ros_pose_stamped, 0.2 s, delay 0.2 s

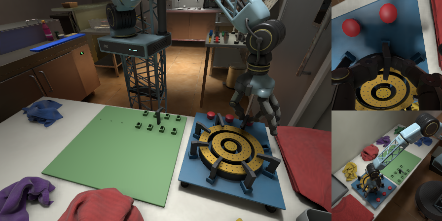R 335 778 141, 2 7 -100, 20 98 8, 6, tips 0 -15 175, 30 94 176, 0 14 177, -30 98 175. Camera 889 744 533, -70 -39 -60, -47 88 -3
pose: {position: {x: 0.3345, y: 0.7777, z: 0.1410}, orientation: {x: 0.102, y: 0.994, z: 0.038, w: 0.004}}
gripper: {position: 0.0056}
thumb: {thumb_x: 0.0000, thumb_y: -0.0150, thumb_z: 0.1750}
index: {index_x: 0.0303, index_y: 0.0940, index_z: 0.1759}
middle: {middle_x: 0.0000, middle_y: 0.0139, middle_z: 0.1772}
ring: {ring_x: -0.0303, ring_y: 0.0976, ring_z: 0.1754}

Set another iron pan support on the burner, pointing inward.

pose: {position: {x: 0.3355, y: 0.7766, z: 0.1299}, orientation: {x: 0.102, y: 0.994, z: 0.038, w: 0.004}}
gripper: {position: 0.0000}
thumb: {thumb_x: 0.0000, thumb_y: 0.0017, thumb_z: 0.1669}
middle: {middle_x: 0.0000, middle_y: -0.0134, middle_z: 0.1638}
ring: {ring_x: -0.0303, ring_y: 0.0972, ring_z: 0.1756}
